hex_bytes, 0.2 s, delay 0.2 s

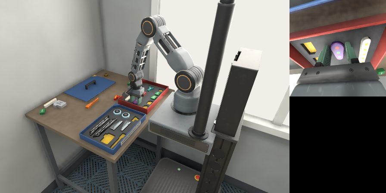R -48 751 1093, 0 100 -1, -86 0 50, 42. Base. Camera 1606, 1 55 84, 100 -1 0

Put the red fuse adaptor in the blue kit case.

8048896FD8008007AB8C9800800800
